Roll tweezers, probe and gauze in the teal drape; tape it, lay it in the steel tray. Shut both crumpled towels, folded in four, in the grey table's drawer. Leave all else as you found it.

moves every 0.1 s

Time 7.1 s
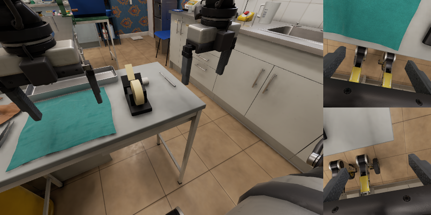C542 R531548335500600500589500545110e595489301 L452550306500600500589500545110e400511258 E473542

hold
E509500
E532500
E565500
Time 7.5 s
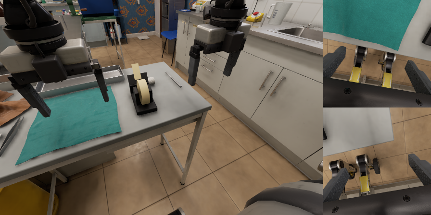C543 R536548334500600500591500541110e598489297 L455550308500600500591500541110e401511263 E478542

E597499
E622499
E634499
E632499
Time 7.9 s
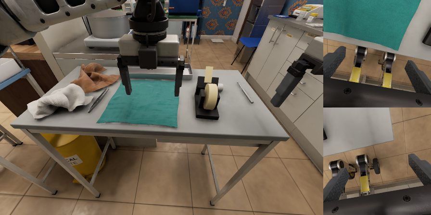C543 R577550304500600500600500492110e613491242 L494552320500600500600500493110e425513306 E508542

E617499
E589499
E553500
hold
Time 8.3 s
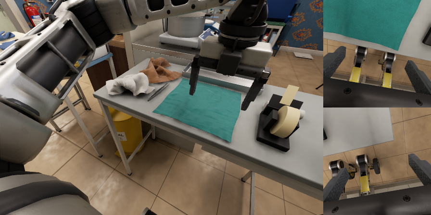C542 R604549263500600500588500452110e612490192 L535551312500600500588500452110e467513328 E529542

hold
hold
hold
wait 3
R500497500e500497500 L500497500e500497500
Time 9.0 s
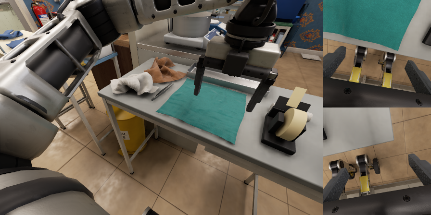C542 R605549260500600500586500449110e611490188 L538551311500600500586500449110e470513329 E530542

R500491500e500491500 L500491500e500491500
R500484500e500484500 L500484500e500484500
R500479500e500480500 L500480500e500480500
R500476500e499478500 L500476500e500478499
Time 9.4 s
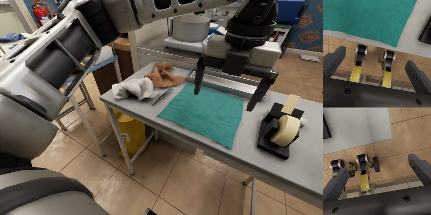C542 R602547261500600500586500449110e608490189 L535550312500600500586500449110e467512329 E530542

R500476500e499479500 L500476500e501478499
R500479500e500480500 L500478500e500480500
R500479500e500480500 L500479500e500479500
R500481500e500480500 L500481500e500480500
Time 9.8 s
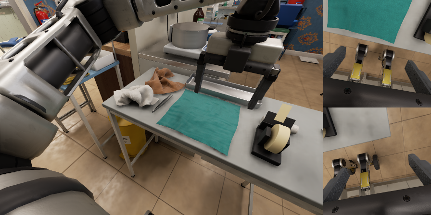C542 R603541261500600500587500450110e609483190 L535543312500600500587500450110e467505329 E530542

R500481500e500480500 L500481500e500481500
R500481500e500480500 L500481500e500481500
R500480500e500480500 L500480500e500480500
R500480500e500480500 L500480500e500480500
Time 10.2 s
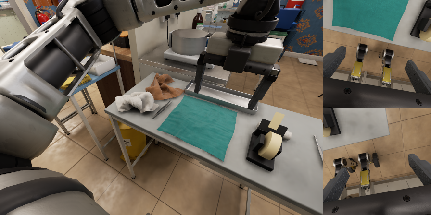C542 R604546264500600500587500451110e610489192 L535548314500600500587500451110e467511329 E530542

R500480500e500480500 L500480500e500480500
R500481500e500480500 L500481500e500480500
R500481500e500480500 L500481500e500480500
R500480500e500481500 L500481500e500480500
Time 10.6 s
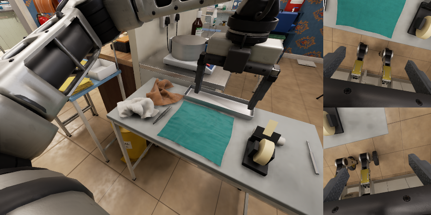C542 R603547263500600500587500450110e609490191 L535549313500600500587500450110e467512330 E530542

R500483500e501482500 L500483500e499482500
R500489500e502484500 L500488500e499485501
R500495500e501491500 L500495500
R500499500 L500499500
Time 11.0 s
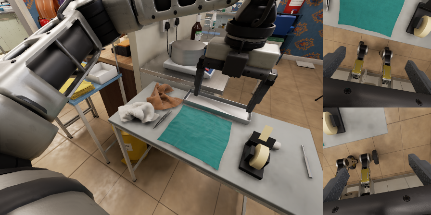C542 R605549263500600500586500450110e611490191 L537551313500600500587500450110e469512330 E530542

hold
hold
hold
hold
E486509
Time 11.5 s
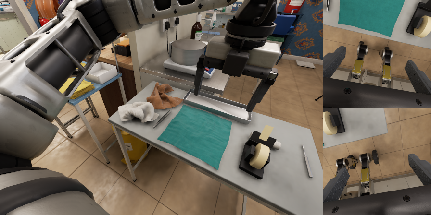C542 R605548263500600500587500450110e611489191 L537551313500600500587500450110e469512330 E530542

E459527
E427549
E406563
E404564
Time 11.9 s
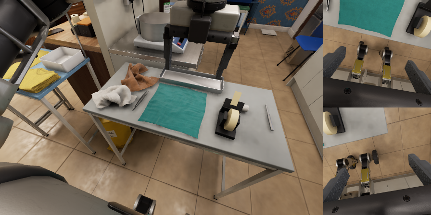C550 R596548285500600500595500469110e617490216 L519551321500600500595500469110e449512323 E515552

E424551
hold
hold
hold
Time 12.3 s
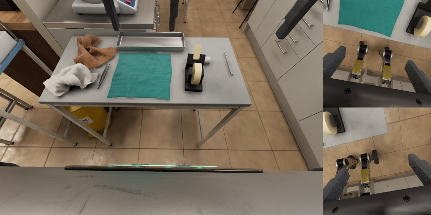C562 R574542313500600500600500499110e615483254 L490545324500600500600500499110e423506306 E500562

hold
hold
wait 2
B503500500
B513500500
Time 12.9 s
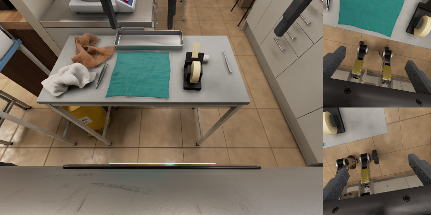C563 R573542315500600500600500500110e614483256 L489544324500600500600500500110e422506305 E500562

B529500500
B543500500
B549500500
B546500500
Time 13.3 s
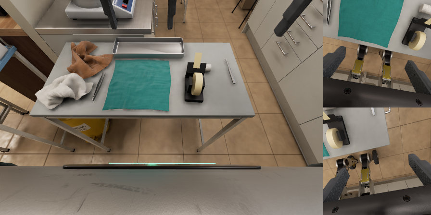C562 R568541320500600500600500500110e609482261 L484544330500600500600500500110e416505310 E500562

B536500500
B521500500
hold
hold
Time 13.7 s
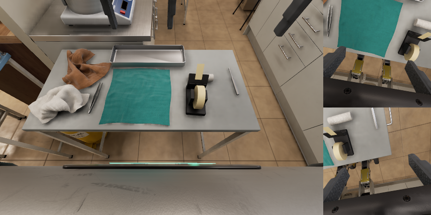C563 R574542309500600500600500500110e616483250 L490545318500600500600500500110e423506298 E500562

hold
hold
hold
hold
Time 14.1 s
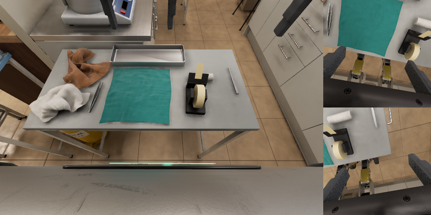C562 R574542309500600500600500500110e616483250 L490545319500600500600500500110e423506299 E500562

hold
hold
R499500500500501501500
R496500499500504503500
R493499499501507506500
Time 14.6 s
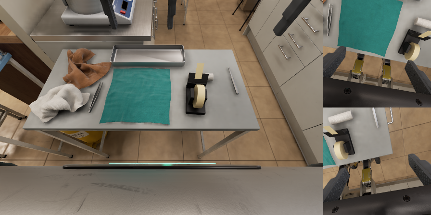C562 R573542309498600500600502497110e616484250 L490545319500600500600500500110e423506299 E500562

R490499500501510508500e502500494
R486498500500513511500e501498493
R483496500500516514500e502500492
R481494500499519516500e504502490
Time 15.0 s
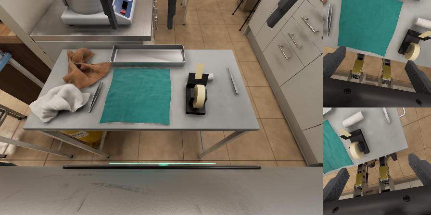C562 R567541309482598503596519478110e617484247 L490545319500600500600500500110e423506299 E500562

R479491501498522519500e505504490
R477488503497525521500e506505489
R475484505495527524500e506505488
R475479507493529527500e506507487
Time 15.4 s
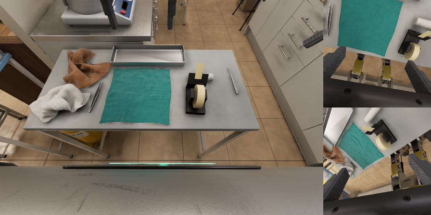C562 R557536310453588510570544444110e619486242 L490545319500600500600500500110e423506299 E500562

R477474509490532530500e507508486
R480469512487533533500e507509485
R484464515484534535500e507510486
R489460518481534538500e507511486
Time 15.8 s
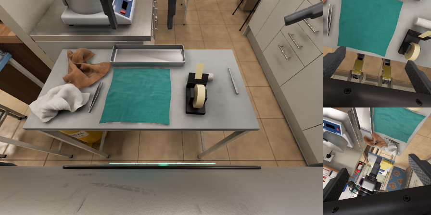C562 R548522315425561527508549413110e622489236 L490545319500600500600500500110e423506299 E500562

R497458520478534542500e507513486
R506458522474533545500e508515487
R514459524471531548500e507515489
R522463525469529551500
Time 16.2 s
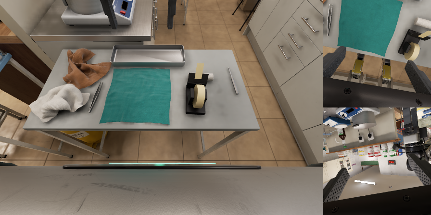C562 R550504325418521553445494417110e625495230 L490545319500600500600500500110e423506299 E500562

R530470526467527553500
R537478525466525555500
R540489524465523558500
R542501522464521559500
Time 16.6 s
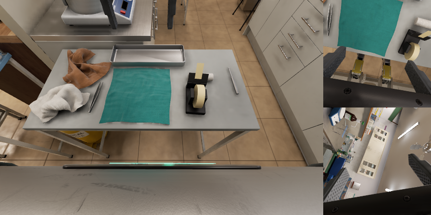C562 R566494336440494579462415464110e628503227 L490545319500600500600500500110e423506299 E500562

R541514519463519560500
R538527516463518560500
R533540513462518560500e505519501
R527552509460519559500e503517506
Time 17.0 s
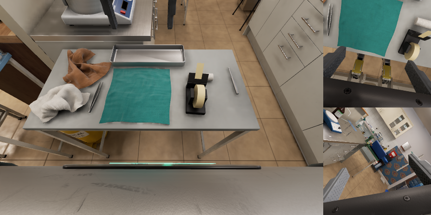C562 R582505344469504595548414519110e630511227 L490545319500600500600500500110e423506299 E500562

R519564505459520556500e504522510
R510573501458519551500e504526516
R501576498459518541500e502526522
R494574497462515529500e500524527
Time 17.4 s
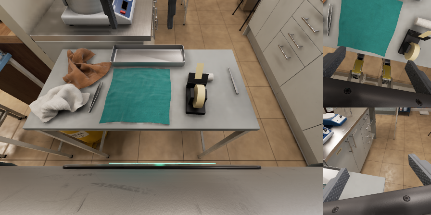C562 R587536345479545587596492528110e631522233 L490545319500600500600500500110e423506299 E500562

R490569496465511519500e498521531 Le501499500
R489562495468507510500e496517534
R487553495472504504500e494513534
R487549493474502500500e492511533
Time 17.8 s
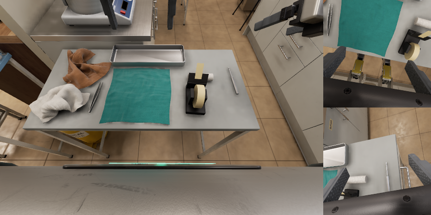C562 R582564342476577559597521512110e630530247 L490545319500600500600500500110e423506299 E500562

R488542491476501497500e491508531
R489535489478500495500e491503528
R492528489481500494500e489500528
R494522490483500493500e490499524
